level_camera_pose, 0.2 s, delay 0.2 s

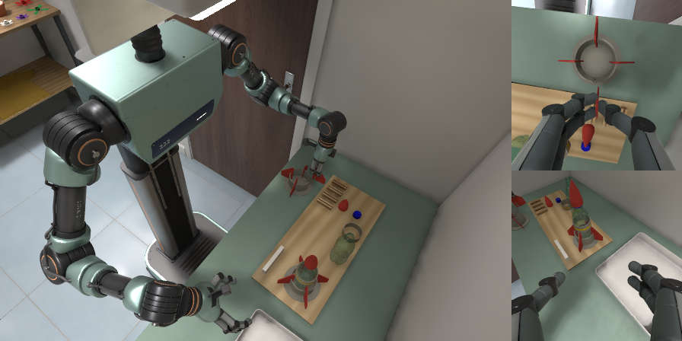R -17 842 230, 64 74 20, 30 0 -95, 90, tips 0 -54 145, 12 53 147, -12 53 147. L 270 940 741, -2 100 -4, 53 4 85, 0, tips 0 8 144, 12 -6 146, -12 -6 146. Base. Camera 1060, 3 79 62, 100 -3 0
R496710308564574520530500405090t500500500i500500500m500500500 L568735435498600496553504585000t500500500i500500500m500500500 B500500500

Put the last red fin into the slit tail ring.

L565735435498600495552505585000t500478487i500516492m500518490
